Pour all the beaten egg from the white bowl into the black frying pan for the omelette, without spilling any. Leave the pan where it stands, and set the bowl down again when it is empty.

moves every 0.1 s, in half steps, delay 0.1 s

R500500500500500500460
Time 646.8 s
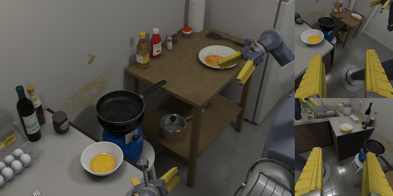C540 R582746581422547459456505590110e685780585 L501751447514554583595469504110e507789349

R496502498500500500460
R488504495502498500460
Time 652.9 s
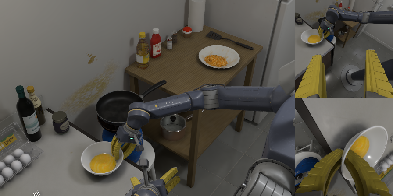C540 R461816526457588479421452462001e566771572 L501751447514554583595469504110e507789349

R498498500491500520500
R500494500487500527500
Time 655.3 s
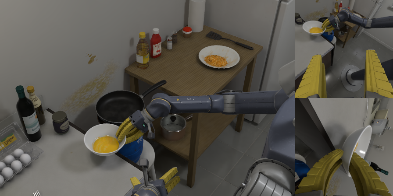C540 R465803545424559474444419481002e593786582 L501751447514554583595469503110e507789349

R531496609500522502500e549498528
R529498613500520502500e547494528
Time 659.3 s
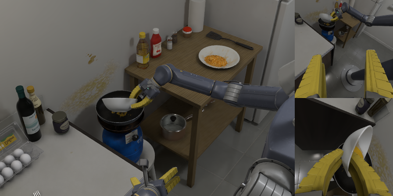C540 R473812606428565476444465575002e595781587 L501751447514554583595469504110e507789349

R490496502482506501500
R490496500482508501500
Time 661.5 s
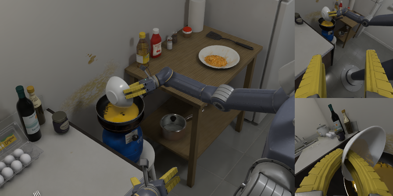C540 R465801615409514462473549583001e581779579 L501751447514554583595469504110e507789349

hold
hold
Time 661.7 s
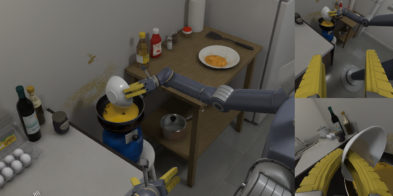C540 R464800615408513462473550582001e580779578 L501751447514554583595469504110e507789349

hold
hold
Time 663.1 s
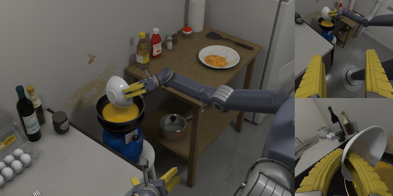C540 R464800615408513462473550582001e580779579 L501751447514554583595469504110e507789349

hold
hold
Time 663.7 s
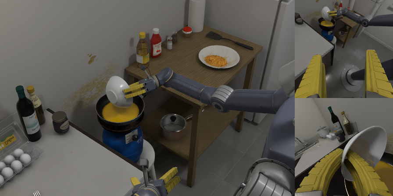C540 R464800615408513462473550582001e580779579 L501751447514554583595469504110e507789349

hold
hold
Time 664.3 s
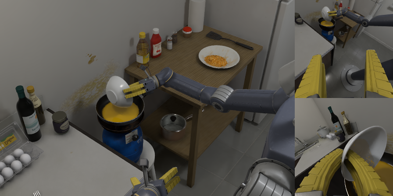C540 R464800615408513462473550582001e580779579 L501751447514554583595469504110e507789349

hold
hold
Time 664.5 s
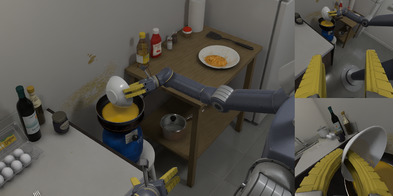C540 R464800615408513462473550582001e580779578 L501751447514554583595469504110e507789349

hold
hold
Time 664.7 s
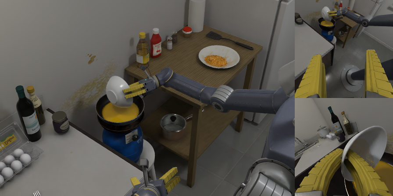C540 R464800615408513462473550582001e580779579 L501751447514554583595469504110e507789349

R502500500502498500500
R502500498506498500500
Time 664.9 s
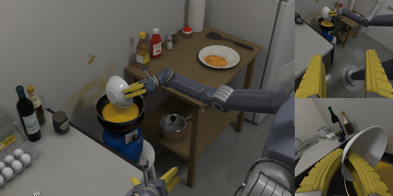C540 R464800615409513462473550582001e580779579 L501751447514554583595469504110e507789349

R500500494514496497500
R500502490520494495500
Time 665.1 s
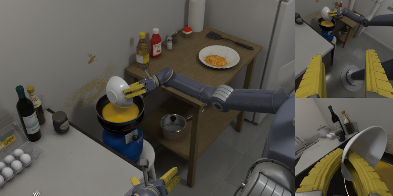C540 R465800614409515461472548583001e581779579 L501751447514554583595469504110e507789349

R499502488526490493500
R501502488530488491500
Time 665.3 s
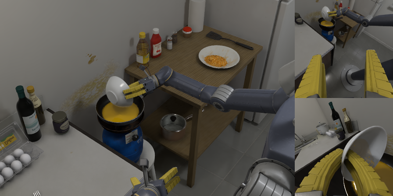C540 R464801613410520460471542586001e581779580 L501751447514554583595469504110e507789349

R503500486534486491500
R507500486536486492500
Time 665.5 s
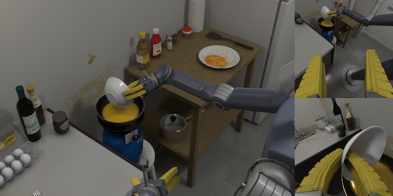C540 R464801612413528459469533589001e582778581 L501751447514554583595469504110e507789349

R509500486538486494500
R509500488538486494500
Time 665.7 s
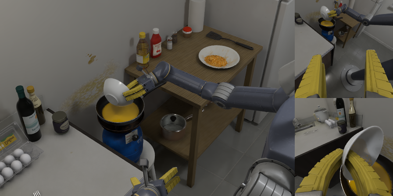C540 R465801610416536459465522591001e584778583 L501751447514554583595469503110e507789349

R511498487536486494500
R511496487536486496500
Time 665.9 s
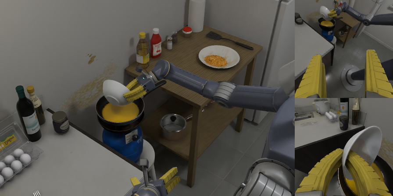C540 R466801609419544460461511591001e586777584 L501751447514554583595469503110e507789349

R516496491536486496500
R516496493536486498500e519500511
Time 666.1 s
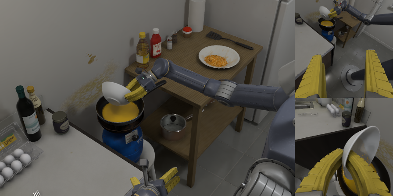C540 R468801608422550463456499590001e588777586 L501751447514554583595469503110e507789349

R518494495536486498500
R518492493536486500500
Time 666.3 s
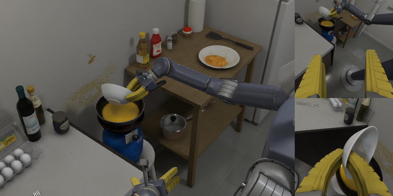C540 R469801607425556466452488587001e590777587 L501751447514554583595469503110e507789349

R518490495536486500500
R518494497536486500500
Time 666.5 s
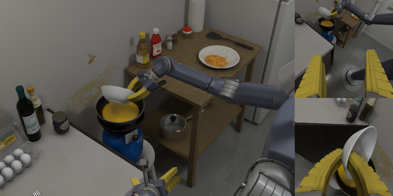C540 R471800607426561470448477582001e593776589 L501751447514554583595469503110e507789349

R516496495536486502500
R516498493536486504500
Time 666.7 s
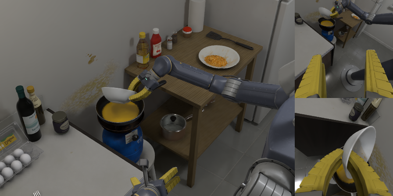C540 R473800606428564475444466575002e596776591 L501751447514554583595469503110e507789349

R513500485536486504500
R511502475534484505500
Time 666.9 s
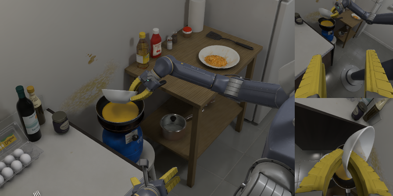C540 R475800605428567481440454565002e599776592 L501751447514554583595469503110e507789349

R506502464532482505500
R504502460532480507500e512510497
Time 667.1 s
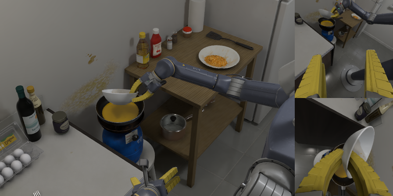C540 R476800602428568484437447557002e601777592 L501751447514554583595469503110e507789349

R500504452532478507500e508512496
R496504444530476509500e506512496
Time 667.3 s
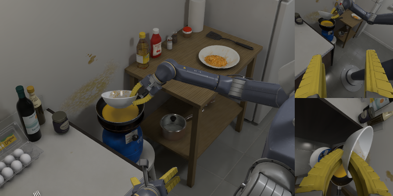C540 R476800598428568487434440546002e602778592 L501751447514554583595469503110e507789349

R493504438528476509500e504512494
R493506436528476509500
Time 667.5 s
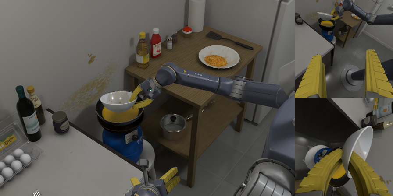C540 R475801592427568488433434533002e602779591 L501751447514554583595469503110e507789349

R491506432527474511500
R489508430527472513500
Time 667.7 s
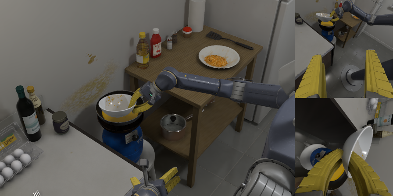C540 R474802585427567489432429519002e602780591 L501751447514554583595469503110e507789349

R485508421525472513500
R480508411521472511500
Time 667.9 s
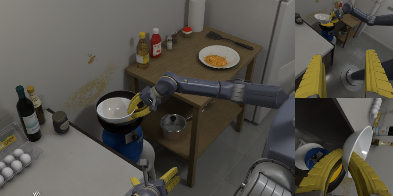C540 R473803577425565488434425505002e602782589 L501751447514554583595469503110e507789349

R476506399514472509500e471516475
R473504393508474506500e461514470
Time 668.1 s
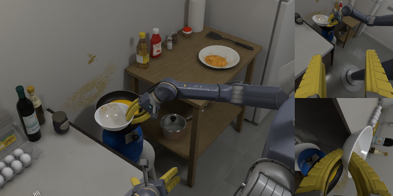C540 R471804567424563485437423493002e599783587 L501751447514554583595469504110e507789349

R473504391504478502500e455510468
R473504395502480500500e451504468
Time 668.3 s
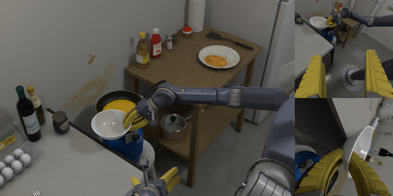C540 R468804556425563479439422485002e594784584 L501751447514554583595469504110e507789349

R476506405500482498500e455504468
R478510415498484498500
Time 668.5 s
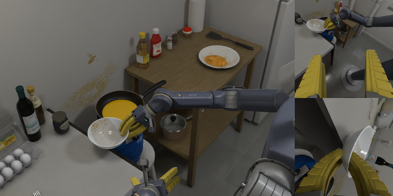C540 R465805545427563475440423481002e589784580 L501751447514554583595469504110e507789349

R483516427498486500500
R485520437500488500500
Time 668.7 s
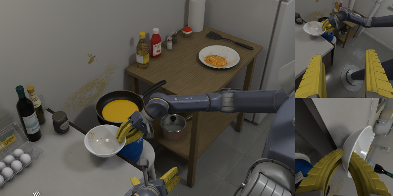C540 R463806536429564470440423478002e585785577 L501751447514554583595469504110e507789349

R488524450500490500500
R490526464498492500500
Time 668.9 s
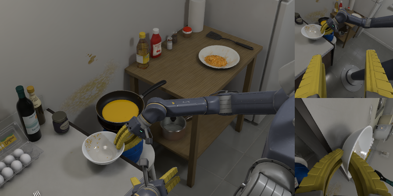C540 R461809530431565468441424475002e582786575 L501751447514554583595469504110e507789349

R495524480
R500524492
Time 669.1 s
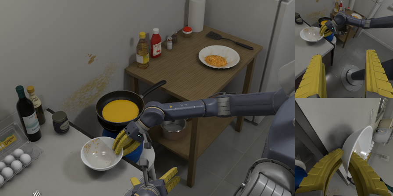C540 R460812527432564465441424474002e582787573 L501751447514554583595469504110e507789349

R502518498
R500514500
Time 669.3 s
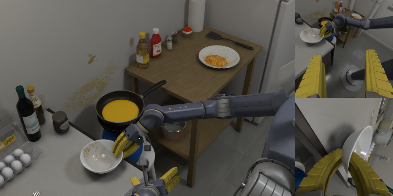C540 R460814526432564465441424474002e582788572 L501751447514554583595469504110e507789349

R500506500
hold
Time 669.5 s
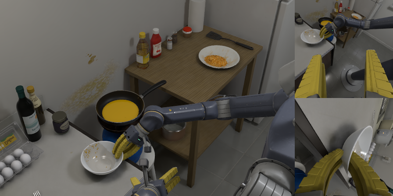C540 R460815526432564465441423474002e582788572 L501751447514554583595469504110e507789349

hold
R500498500500500500500
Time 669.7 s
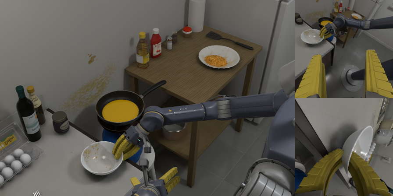C540 R460815526432564465441423474002e582788572 L501751447514554583595469504110e507789349

hold
R498500500500500500518
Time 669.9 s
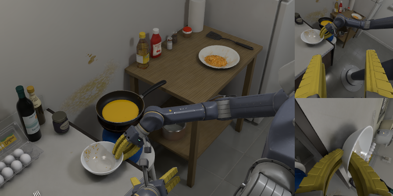C540 R460815526432565465441424474002e582788572 L501751447514554583595469504110e507789349

hold
R500500500
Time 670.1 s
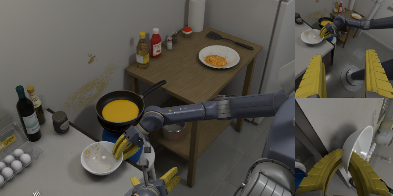C540 R460816526432565465441424474002e582788572 L501751447514554583595469504110e507789349

hold
hold
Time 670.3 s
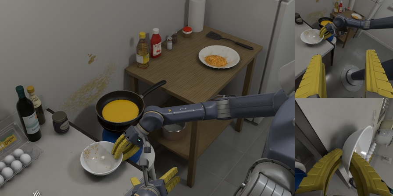C540 R460815526432565465441424474021e582788572 L501751447514554583595469504110e507789349

hold
hold
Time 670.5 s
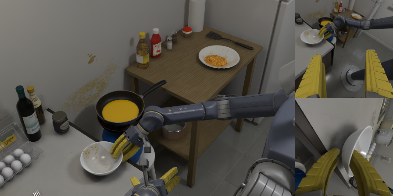C540 R460815526432565465441424474025e582788572 L501751447514554583595469504110e507789349

R504496502502500498500
R508490504504500496500
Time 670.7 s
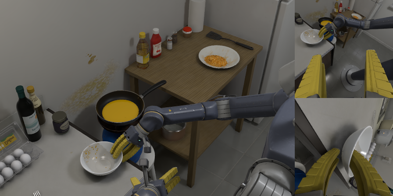C540 R460815526432565465441424474025e582788572 L501751447514554583595469504110e507789349

R512478507504500492500
R518468509505500488540e493472520
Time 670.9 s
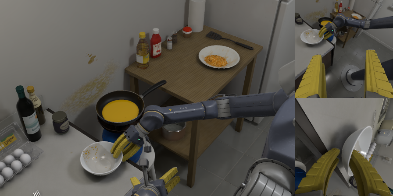C540 R461814526433566466439425473025e582786574 L501751447514554583595469503110e507789349

R527456513509500484540
R537448516511500479540
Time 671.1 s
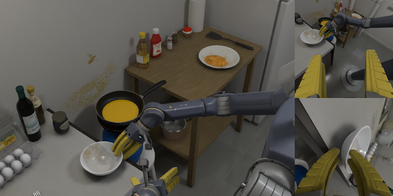C540 R463810527436570468436429471025e581782577 L501751447514554583595469503110e507789349

R547438518513498477540
R553434518515498473540
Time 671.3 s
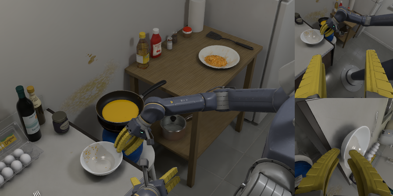C540 R468804529442576471431435468033e579774582 L501751447514554583595469503110e507789349

R555440516515498473540
R551452514513500477540
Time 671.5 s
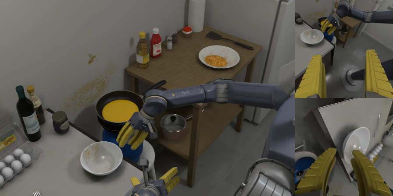C540 R473797531449582475426443464059e578765586 L501751447514554583595469503110e507789349

R538468508507500484540
R522480505503498488536
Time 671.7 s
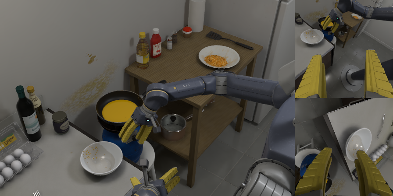C540 R478793532455587479422450462079e577760589 L501751447514554583595469503110e507789349

R510490504
R504496502502500498500
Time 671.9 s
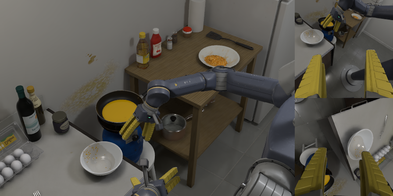C540 R480791533458588480421453461105e577758589 L501751447514554583595469503110e507789349

hold
hold
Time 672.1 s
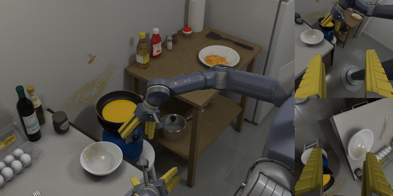C540 R481791533458589480420454461110e577757589 L501751447514554583595469503110e507789349

hold
hold
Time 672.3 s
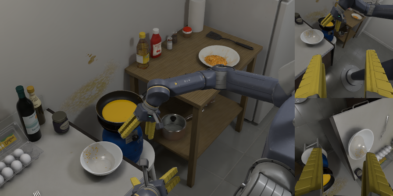C540 R481791533458589480420454461110e577757589 L501751447514554583595469504110e507789349

hold
hold
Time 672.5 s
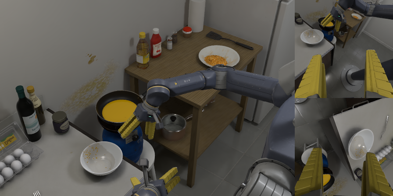C540 R481791533458589480420454461110e577757589 L501751447514554583595469504110e507789349

hold
hold
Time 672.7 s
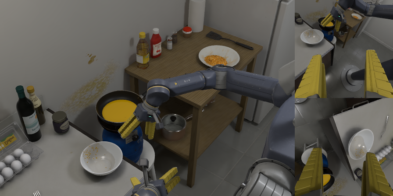C540 R481791533458589480420454461110e577757589 L501751447514554583595469504110e507789349

hold
hold
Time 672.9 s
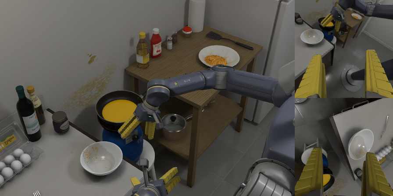C540 R481791533458589480420454461110e577757589 L501751447514554583595469504110e507789349

hold
hold
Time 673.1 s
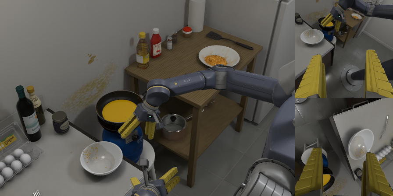C540 R481791533458589480420454461110e577757589 L501751447514554583595469504110e507789349

hold
hold
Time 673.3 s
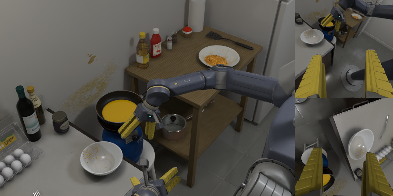C540 R481791533458589480420454461110e577757589 L501751447514554583595469504110e507789349

hold
